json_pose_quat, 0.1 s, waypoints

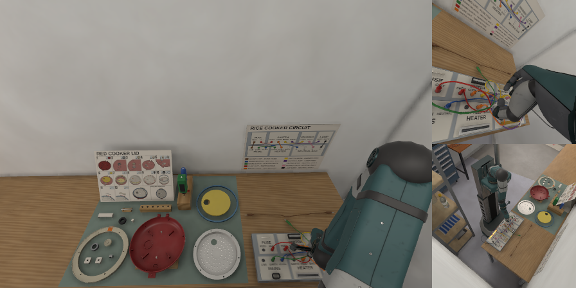R 385 -161 182, 1 -5 -100, 90 -43 3, 12, tips 17 28 107, 17 66 108, 6 44 74. Base. Camera 23 181 1015, 74 8 -66, 10 -99 0
{"arm": {"position": [0.385, -0.161, 0.182], "rotation": [0.022, 0.844, 0.535, -0.011], "gripper": 0.012, "thumb": [0.017, 0.028, 0.107], "index": [0.017, 0.066, 0.108], "middle": [0.006, 0.044, 0.074]}, "base": [0.000, 0.000, 0.000]}

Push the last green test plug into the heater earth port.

{"arm": {"position": [0.375, -0.179, 0.178], "rotation": [-0.001, 0.874, 0.486, -0.001], "gripper": 0.014, "thumb": [0.017, 0.027, 0.107]}}
